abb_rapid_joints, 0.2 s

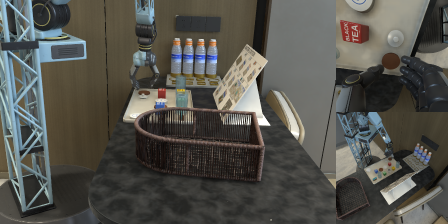R joints 47 42 36 137 -65 18 -109, 479 -76 56, 3 12 -99, -90 43 3, 41, tips 0 -33 176, 30 31 178, 0 31 178, -30 31 178. Torso joints 508. Base. Camera -353 -1631 523, 50 80 -33, 85 -53 2
MoveAbsJ [47.3,41.8,36.1,137.4,-65.3,17.7,-108.9], vmax, fine, tool0;
g_MoveTo 40.7;
Set_thumb [0.0,-32.8,175.7];
Set_index [30.3,31.2,177.9];
Set_middle [0.0,31.2,178.2];
Set_ring [-30.3,31.2,177.6];
Set_torso [508.2];
Set_base [0.0,0.0,0.0];

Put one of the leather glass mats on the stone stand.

MoveAbsJ [46.3,42.3,35.1,137.1,-66.2,17.2,-108.1], vmax, fine, tool0;
g_MoveTo 40.6;
Set_thumb [0.0,-33.1,175.3];
Set_index [30.3,30.6,177.9];
Set_middle [0.0,31.8,178.0];
Set_ring [-30.3,30.3,177.5];
Set_base [-0.2,0.0,0.0];
